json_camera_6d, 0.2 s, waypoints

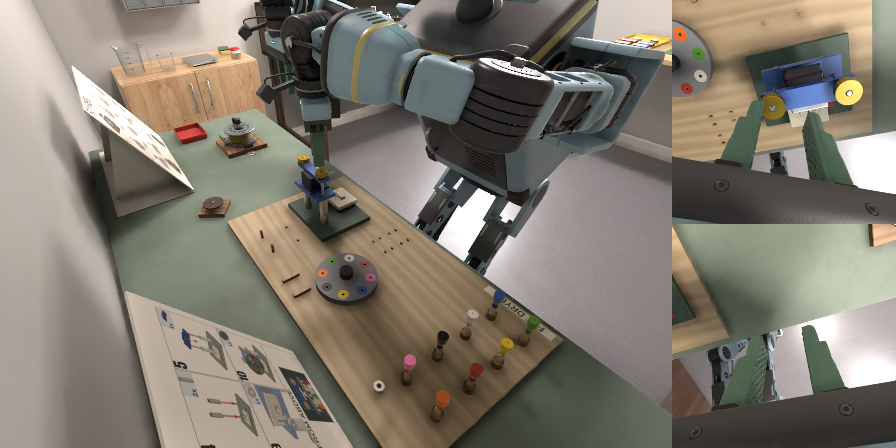R -123 -352 882, 3 77 64, -50 -54 67, 32. L -36 -137 681, 2 77 64, -14 -63 76, 35. Base. Camera 522, -3 -77 -64
{"right": {"position": [-0.123, -0.352, 0.882], "rotation": [-0.866, 0.341, -0.367, -0.500, -0.543, 0.675], "gripper": 0.032}, "left": {"position": [-0.036, -0.137, 0.681], "rotation": [-0.990, 0.109, -0.095, -0.142, -0.628, 0.765], "gripper": 0.035}, "base": [0.000, 0.000, 0.000]}

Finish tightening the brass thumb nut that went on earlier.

{"right": {"position": [-0.123, -0.352, 0.882], "rotation": [-0.866, 0.341, -0.367, -0.500, -0.543, 0.675], "gripper": 0.032}, "left": {"position": [-0.040, -0.139, 0.686], "rotation": [-0.868, 0.333, -0.369, -0.496, -0.541, 0.679], "gripper": 0.035}, "base": [0.000, 0.000, 0.000]}
